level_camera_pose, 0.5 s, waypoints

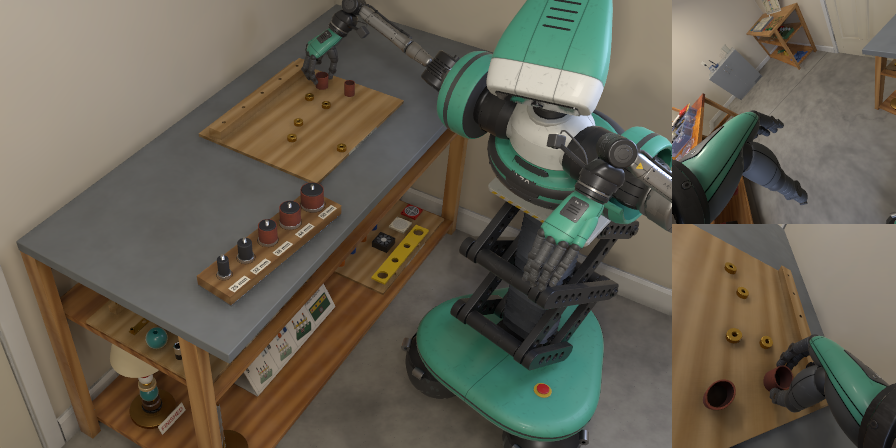R -32 1295 2065, 0 100 1, -92 1 -40, 32, tips 15 22 125, 24 69 126, 6 69 126, -10 40 66, -22 39 60. L 380 1029 1051, 0 100 0, 73 0 69, 96, tips 15 12 123, 21 -106 124, 4 -106 125, -13 -107 122, -28 -104 102. Base. Camera 1337, 0 67 74, 100 -1 0
R492824766500600501408501460032t500500500i500500500m500500500r500500500l500500500 L595757513500600500573500569096t500500500i500500500m500500500r500500500l500500500 B500500500

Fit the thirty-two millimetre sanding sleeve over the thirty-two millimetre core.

R492824766500600501409501459015t501513497i499494498m500495498r500500495l501500497
